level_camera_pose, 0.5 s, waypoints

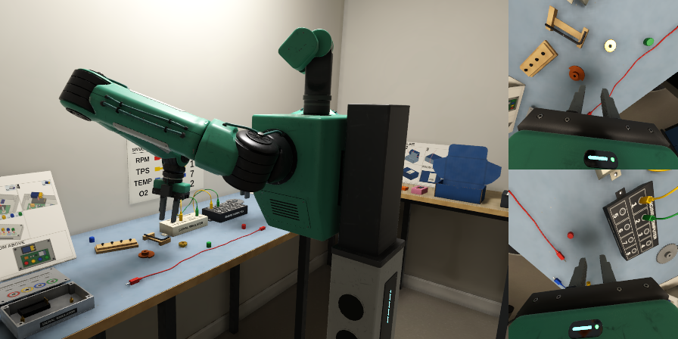R -29 371 1434, -1 98 18, -54 -15 82, 26. L -273 377 1120, -12 99 -8, 96 10 -26, 31. Base. Camera 504, 0 18 98, 100 -3 0
R493593609499598518446485582026 L432594530488599492596510474031 B500500500

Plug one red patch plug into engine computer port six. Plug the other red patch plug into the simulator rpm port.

R503606591537581547426495567026 L425606496473579445591503459031
